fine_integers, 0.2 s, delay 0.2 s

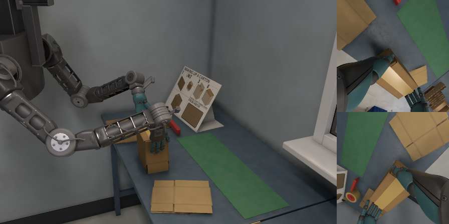R 587 -55 1021, -27 94 -20, 14 -16 -98, 31, tips 55 104 75, 27 144 96, 5 155 100, -18 145 97. L 553 49 1019, 29 -94 -18, -2 -19 98, 31, tips 55 -104 75, 27 -144 97, 4 -156 100, -18 -145 97. Base. Camera 645 -1291 1652, 0 91 -41, 100 0 1
58750,-5466,102052,-17406,-3232,1442,3108,5515,10362,7473,2702,14411,9578,473,15531,9972,-1795,14495,9745,55319,4855,101905,17472,1978,2739,3107,5527,-10355,7454,2667,-14365,9671,382,-15557,9964,-1806,-14535,9724,0,0,0

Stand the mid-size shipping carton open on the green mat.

56631,-5846,103111,-16627,-4212,-1445,2748,5583,10386,7429,2705,14181,9852,474,15017,10488,-1800,14482,9760,54240,4747,103083,17074,-868,4235,2959,5481,-10389,7529,2670,-14374,9661,418,-15326,10199,-1764,-14811,9049,-2,-1,-1
